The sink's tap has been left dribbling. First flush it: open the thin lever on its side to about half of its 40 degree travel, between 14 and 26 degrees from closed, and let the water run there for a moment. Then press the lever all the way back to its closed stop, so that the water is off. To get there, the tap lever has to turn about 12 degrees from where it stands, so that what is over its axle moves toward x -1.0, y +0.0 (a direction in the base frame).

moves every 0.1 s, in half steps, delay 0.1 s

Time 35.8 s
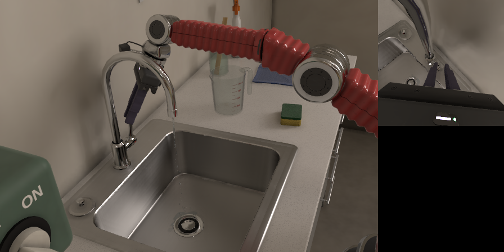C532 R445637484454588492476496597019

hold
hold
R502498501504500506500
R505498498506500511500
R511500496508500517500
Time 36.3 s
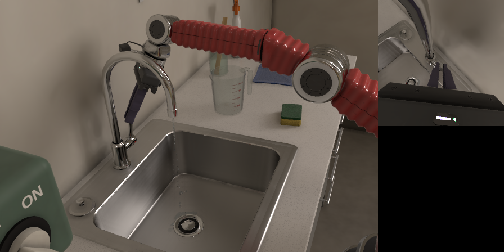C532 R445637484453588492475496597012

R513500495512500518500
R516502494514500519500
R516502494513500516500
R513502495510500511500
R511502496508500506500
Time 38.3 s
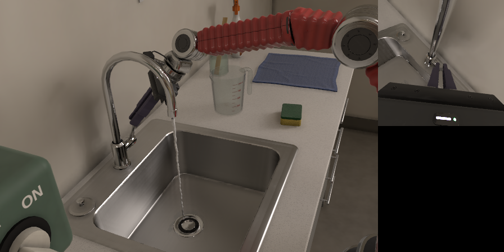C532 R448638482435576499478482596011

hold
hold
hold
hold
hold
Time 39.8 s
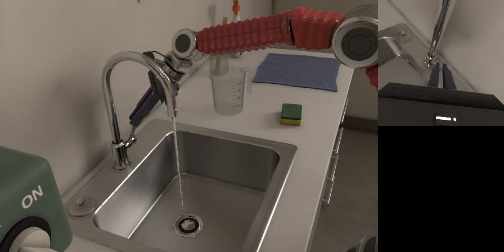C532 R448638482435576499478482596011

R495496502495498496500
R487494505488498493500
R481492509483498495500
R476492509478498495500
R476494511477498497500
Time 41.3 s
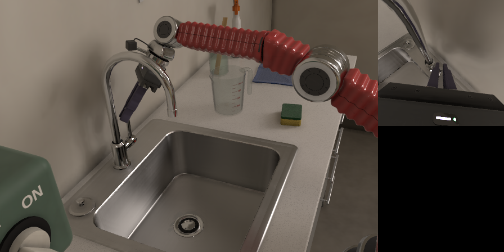C532 R441637484444580479475507596012

hold
hold
R498500506
hold
hold
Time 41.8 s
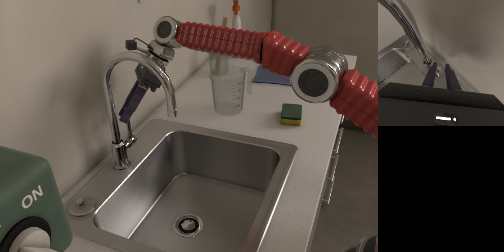C532 R441637485443580479475508597032

R501496498
R503494499
R515484504
R531470509
R555454519
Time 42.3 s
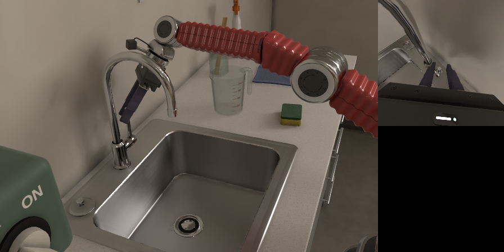C532 R442636486443580479475508597036

R572450525
R585450530
R588460529
R586468528
R578476525
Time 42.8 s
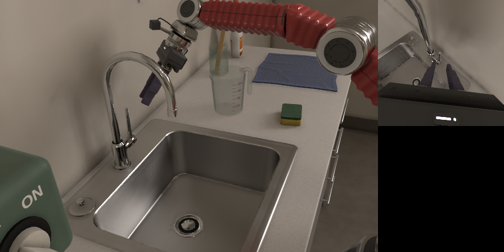C532 R457626491443579479476508597036

R563484521
R548490516
R527494509
R510496502
hold
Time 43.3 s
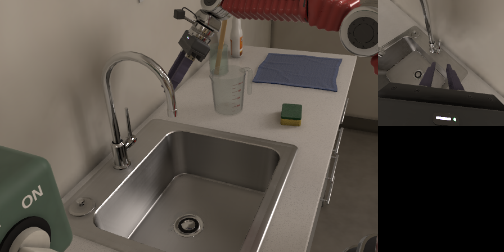C532 R474622497443579479476508597036

hold
hold
hold
hold
hold
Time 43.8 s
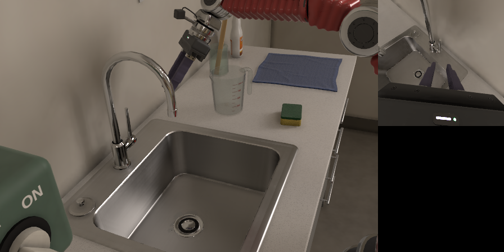C532 R474622497443579479475508597036

hold
hold
hold
hold
hold
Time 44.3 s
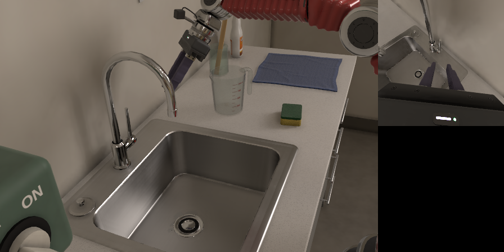C532 R474622497443580479475508597036

hold
hold
hold
hold
hold
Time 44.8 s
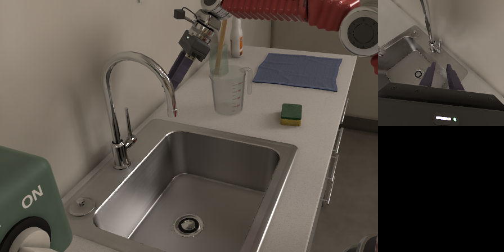C532 R474622497443580479475508597036

done
